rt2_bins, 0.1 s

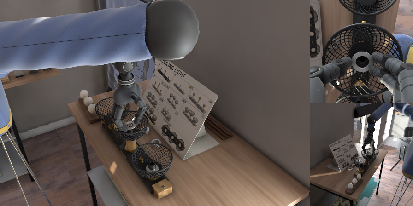R 565 -222 161, 1 0 -100, -100 -1 -1, 36, tips 0 -30 176, 15 29 178, -15 28 178. Base. Camera 178 -1085 877, 42 72 -55, 86 -51 -2

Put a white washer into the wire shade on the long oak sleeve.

0 128 128 128 128 128 128 220 128 127 128 128 129 128 128 129 128 128 128 128
